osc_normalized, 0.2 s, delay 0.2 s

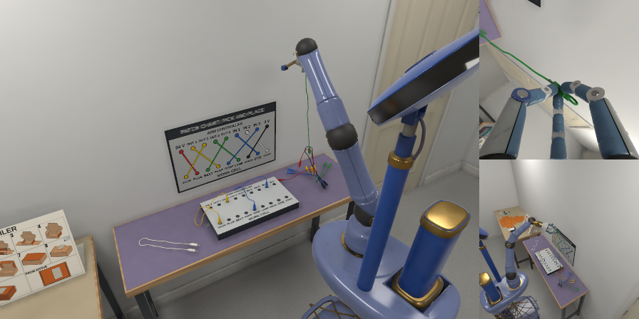R 560 -138 745, 64 -64 -42, 30 -30 91, 8, tips 0 -11 145, 13 5 146, -11 4 146. Base. Camera -356 830 1157, 69 -45 -57, -58 -81 -6

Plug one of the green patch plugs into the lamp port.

[0.000, 0.000, 0.000, 0.000, 0.000, 0.000, 1.00, 0.000, 0.000, 0.000, 0.000, 0.000, 0.000, 0.000, 0.000, 0.000, 0.000, 0.000, 0.000]
